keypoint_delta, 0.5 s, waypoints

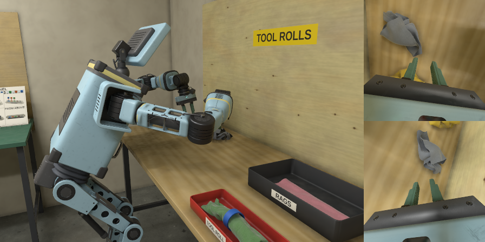R 189 376 1444, 5 77 63, 42 -59 69, 28. L 38 365 1622, 22 97 -10, -92 17 -36, 34. Base. Camera 501, -1 24 97, 100 2 0

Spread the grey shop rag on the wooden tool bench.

R534544526478475535442459531 B500500500
